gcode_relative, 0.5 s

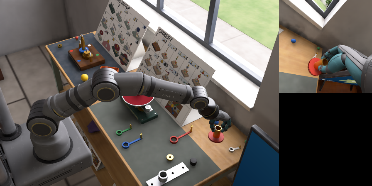R 626 -275 148, 0 0 -100, 92 -40 0, 19, tips 13 23 104, 20 54 105, 6 55 106. Base. Camera -42 -805 1043, 39 64 -66, 86 -52 0

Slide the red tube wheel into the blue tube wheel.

G91 G1 X0.2 Y-1.8 Z-0.2 A0.0 B0.0 C0.0 S4.1
M100 (base) -1.0 6.4 0.0
